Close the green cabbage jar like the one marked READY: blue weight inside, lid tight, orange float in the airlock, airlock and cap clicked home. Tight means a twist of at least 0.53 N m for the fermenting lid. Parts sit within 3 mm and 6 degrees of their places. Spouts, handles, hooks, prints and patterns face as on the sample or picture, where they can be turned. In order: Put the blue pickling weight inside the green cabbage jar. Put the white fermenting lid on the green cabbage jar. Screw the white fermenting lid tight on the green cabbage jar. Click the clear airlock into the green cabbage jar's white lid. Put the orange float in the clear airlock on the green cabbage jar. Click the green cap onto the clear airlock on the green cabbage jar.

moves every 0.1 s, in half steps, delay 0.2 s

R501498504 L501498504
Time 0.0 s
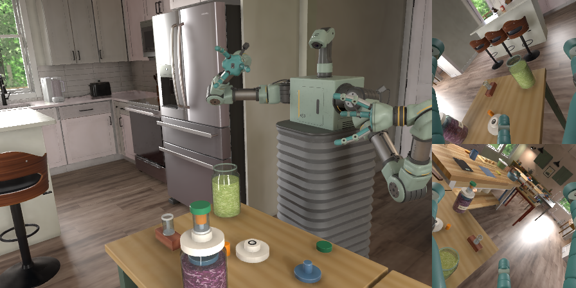C515 R511517585470508405405489529142t500418647i571541647m429541647e499553690 L596556515412507548548503588142t500582647i571459647m429459647e653617513

hold
L498496504
L493496504499502499500
L486494508497504500500
L480494511497508500500e479494490
L476492515496508498500e471492487
L468490516494510497500e468488484
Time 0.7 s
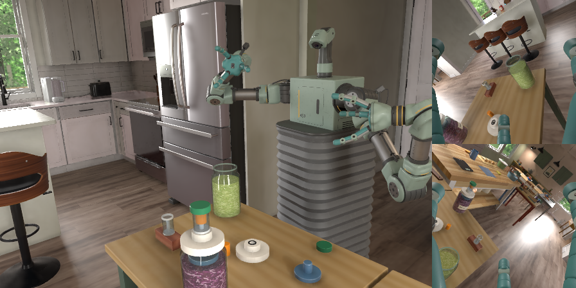C515 R511517585470508405405489529142t500418647i571541647m429541647e499553690 L594556516413508549549503587142t500582647i571459647m429459647e652616512

L463488522494512497500e465484481
L457488524493514496500e461482479
L455488529493514496500e457480478
L453486531490514496500e452474476
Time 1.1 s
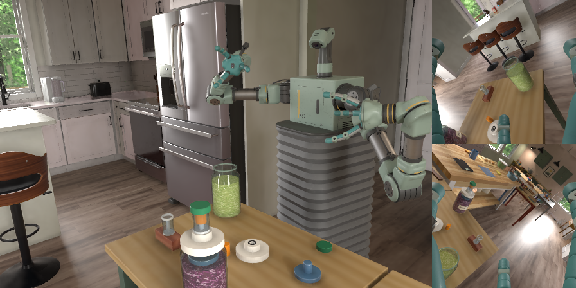C515 R511517585470508405405489529142t500418647i571541647m429541647e499553690 L588555519417511555555505583142t500582647i571459647m429459647e645614509

L448486536489516494500e451472475
L447484540486518494500e447464473
L445484544485518493500e445460475
L445484547482518492500e444456473
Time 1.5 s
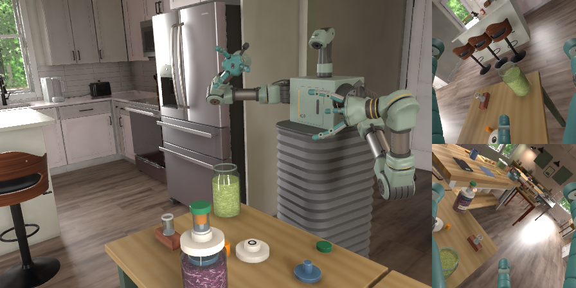C515 R511517585470508405405489529142t500418647i571541647m429541647e499553690 L579553525423517562563508577142t500582647i571459647m429459647e637608504

L445486550480516491500e445452475
R503498503 L446488551479516490500e445448475
L449490554476516490500e447442476
L449492554475514488500e448438478
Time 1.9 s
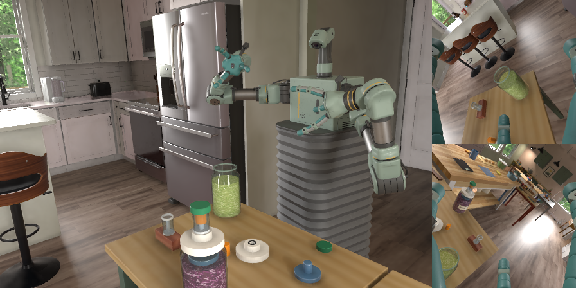C515 R510517585470508405405489529142t500418647i571541647m429541647e499553690 L569551533432529567572512568142t500582647i571459647m429459647e627600500

L453496553472512488500
L456498550471510487500
L461502549468510486500
L462506544468508486500e459426483
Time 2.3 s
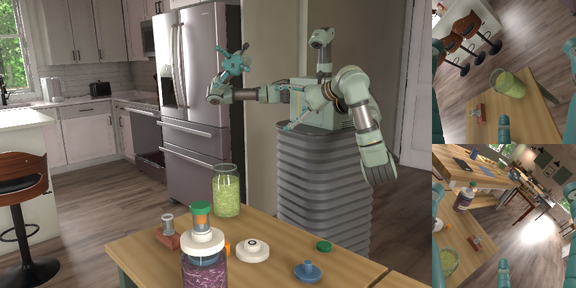C515 R511517585470508405405489529142t500418647i571541647m429541647e499553690 L560551542441545567579517559142t500582647i571459647m429459647e618588495

L465510539466506488500e471424484
L470512532466504488500e472424488
L474514525466502488500e479422490
L476516518465500486500e480424491
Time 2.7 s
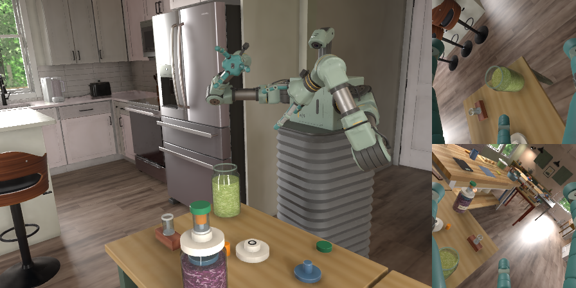C515 R510517585470508405405489529142t500418647i571541647m429541647e499553690 L553553549449563558584521551142t500582647i571459647m429459647e611574493

L479518509465498486500e487420493
L483520502466496488500e489426497
Re499504499 L486518494466494488500e494430497
Re499506499 L489520488468492489500e497432500
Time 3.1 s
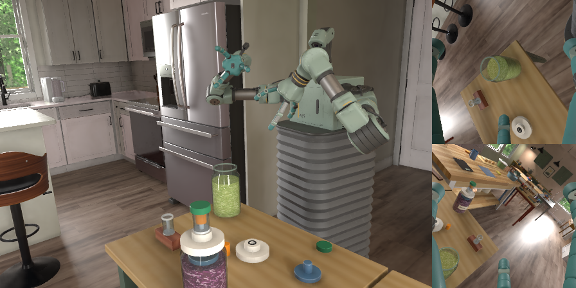C515 R511517585470508405405489529142t500418647i571541647m429541647e499553690 L548557552455578543586524546142t500582647i571459647m429459647e608559491

L491516481468492489500e500434500
L495516477469492491500e504438502
L496514473470490492500e506442503
L499512470473490492500e511442503
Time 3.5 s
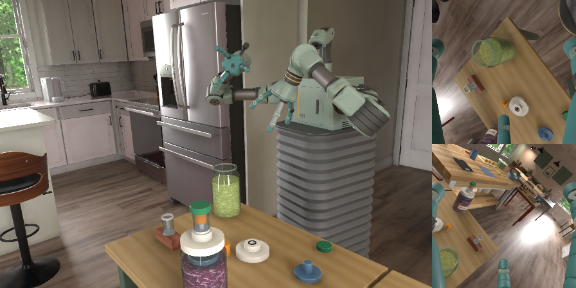C515 R511517585470508405405489529142t500418647i571541647m429541647e499553690 L546562548460588524585527544142t500582647i571459647m429459647e608547491

L499510467475490494500e511450503
L504506466478490494500e513452505
L505506468478490494500e510458504
L505504468480490494500e510462504
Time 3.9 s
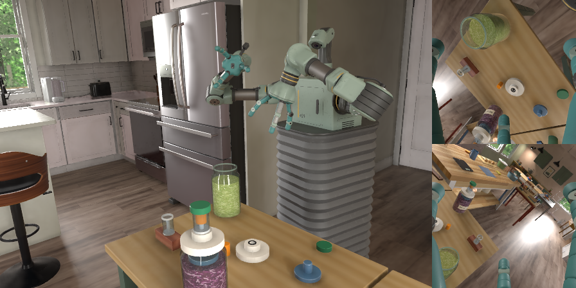C515 R511517585470507405405489529142t500418647i571541647m429541647e499553689 L545564542463593506584531545142t500582647i571459647m429459647e611537492

L506502469482490495500e510466504
L506502472486490497500e511472503
L508500476489492497500e511476503
L506500480490494498500
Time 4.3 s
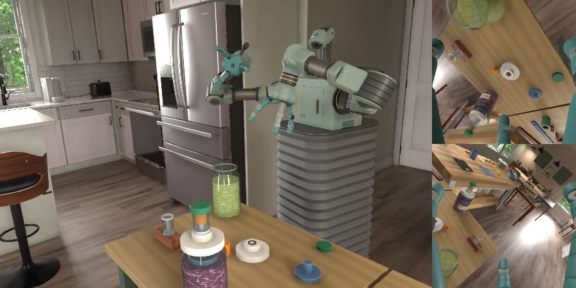C515 R511517585470508405405489529142t500418647i571541647m429541647e499553689 L546566535466594492582533546142t500582647i571459647m429459647e613530492

L505498485492496497500
L504498490493496498500
L503498494
hold
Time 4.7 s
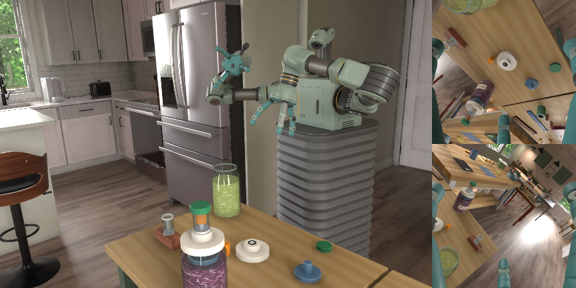C515 R511517585470508405405489529142t500418647i571541647m429541647e499553689 L547566531468594485581535547142t500582647i571459647m429459647e614528493

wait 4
L503496503
L504494504
hold
hold
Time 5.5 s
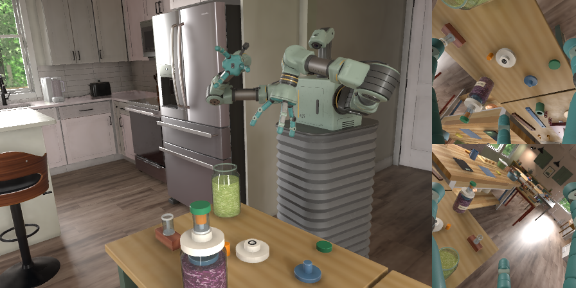C515 R511517585470508405405489529142t500418647i571541647m429541647e499553689 L547566531469594484581535547142t500582647i571459647m429459647e614527493

hold
hold
B506499500
B516497500
L497500500 B528496500
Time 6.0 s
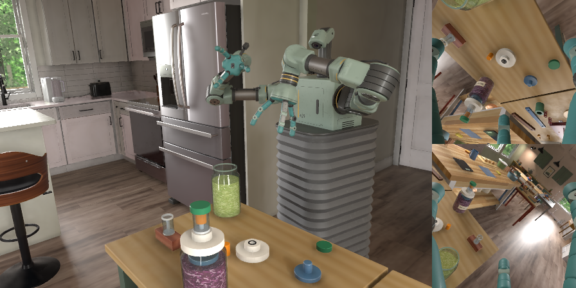C515 R511517585470508405405489529142t500418647i571541647m429541647e499553689 L547566531469594484581535547142t500582647i571459647m429459647e614527493

B537494500
B544493500
B547492500
B546493500
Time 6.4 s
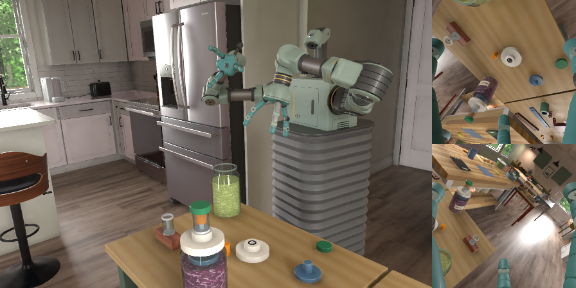C515 R499517581470508405405489529142t500418647i571541647m429541647e485553685 L536566527468594484581535547142t500582647i571459647m429459647e600527488

B541494500
B534495500
B524496500
B513498500
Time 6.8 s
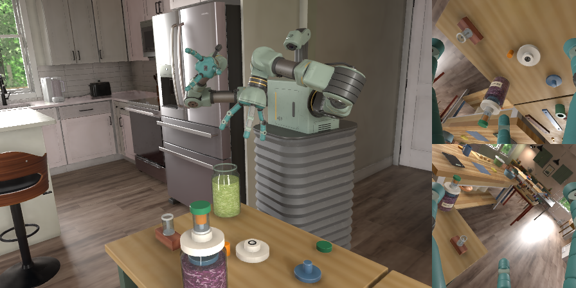C515 R480517575470508405405490529142t500418647i571541647m429541647e468553679 L517566521469594484581535547142t500582647i571459647m429459647e583527483

hold
hold
hold
hold
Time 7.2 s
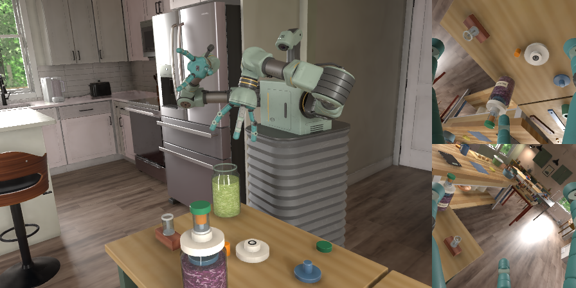C515 R476517574470507405405489529142t500418647i571541647m429541647e465552678 L513566520469594484581535547142t500582647i571459647m429459647e580527482

hold
hold
hold
hold
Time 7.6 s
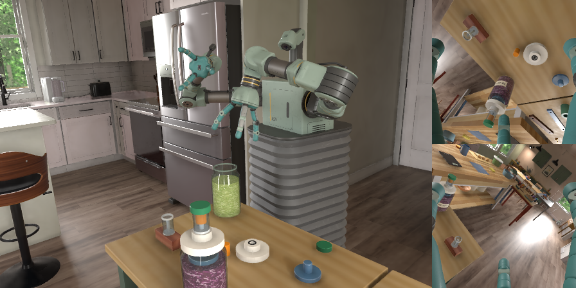C515 R476517574470508405405489529142t500418647i571541647m429541647e465553678 L513566520469594484581535547142t500582647i571459647m429459647e580527482

hold
hold
hold
R501500501 L501500499t500499500i499500500m501501500
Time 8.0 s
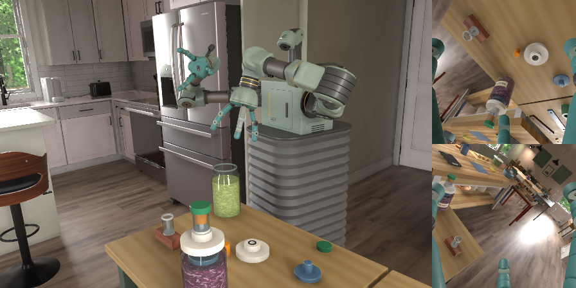C515 R476517574470507405405489529142t500418647i571541647m429541647e465553678 L513566520469594484581535547142t500582647i571459647m429459647e580527482

R501512501501500499500 L506506492t500491500i492505500m508505500
R503526503503502497500 L515516481499498501500t500488500i490506500m510506500
R503546506510504490500 L529536461496492504500t500489500i490506500m510505500
R504560507520508484500 L540554443493484507500t500492500i491505500m509505500
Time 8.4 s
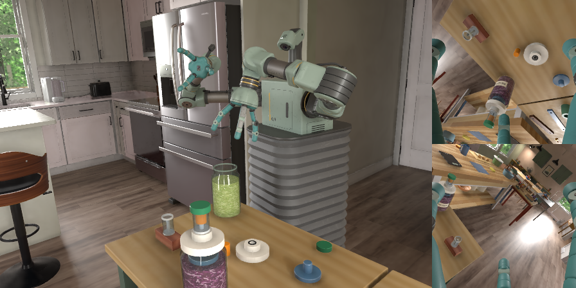C515 R476518574470508405405490529142t500418647i571541647m429541647e465554679 L513566519469594484581535547136t500576647i566462647m434462647e582528481

R506562506527512477500 L550568428491476508500t500494500i490506500m510505500
R506554503530514474500 L553574419488470511500t500495500i490505500m509506500
R503548503530516474500 L556578416490466512500t500495500i491505500m509506500
R501548504530518474500 L554580418493466513500t500493500i490506500m510506500
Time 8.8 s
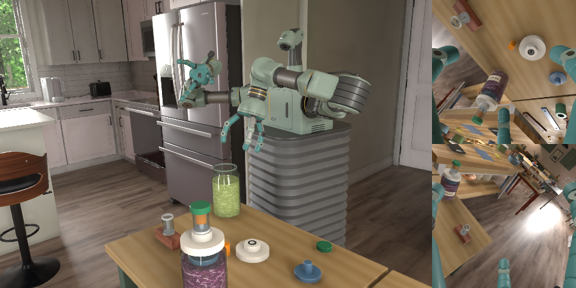C515 R476528575467520408406495533142t500418647i571541647m429541647e465553679 L519575510467592478575540552113t500566647i555468647m445468647e591534478

R501548507530520474500 L553580419498466510500t500492500i490506500m510505500
R501548507530522474500 L551580418501466507500t500492500i490506500m510505500
R501550507528524474500 L551578418506466503500t500492500i490506500m510506500
R501552507526524472500 L551578418510468502500t500492500i490506500m510506500
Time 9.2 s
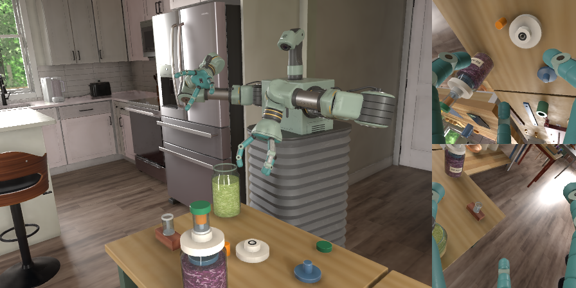C515 R476539576462545419410504544142t500418647i571541647m429541647e465544675 L530592492467588466558547567086t500556647i542476647m458476647e611547475

R498552507525524474500 L551578418514468498500t500492500i489506500m511506500
R497554508523524472500 L550580419519468493500t500489500i494504500m510506500
R497556508520526472500 L547578422523468489500t500488500i495503500m505503500
R497558511519526471500 L546574423526468486500t500487500i496502500m503502500
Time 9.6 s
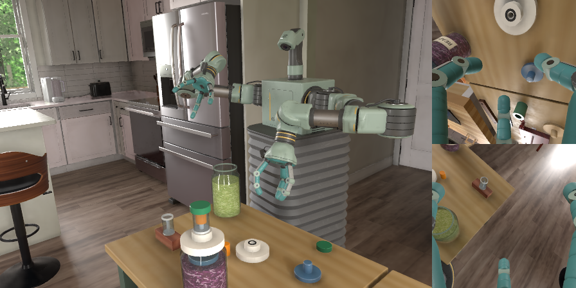C515 R476549577460564434419510558142t500418647i571541647m429541647e465539669 L539607476474590466542542580060t500546647i530483647m470483647e623553477

R497560511518526469500 L544570428527468485500t500497499i495503498m505503498
R497560511514526468500 L543570432526470484500t500487496i482510493m518510493
R495560513512528466500e495540480 L540570434522474485500t500497499i497502499m503502499
R494558511509526466500e495544489 L537566440517480486500t500488496i489507495m510506495
